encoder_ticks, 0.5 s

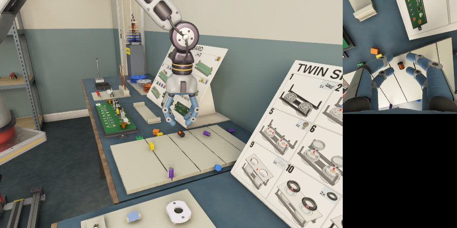R joints 61 36 101 5 44 0, 583 -490 61, 5 4 -100, 42 -91 -2, 28, tips 18 -22 146, 18 22 146, -18 22 146, -18 -22 146. Torso joints 361. Base. Camera -45 -692 339, 87 32 -37, 35 -94 0
2748,2460,3192,2104,2550,2051,28,18,-22,146,18,22,146,-18,22,146,-18,-22,146,361,0,0,2048

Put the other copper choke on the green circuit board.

2740,2454,3218,2080,2520,1846,28,18,-22,147,18,22,146,-18,23,146,-18,-22,146,361,0,0,2048
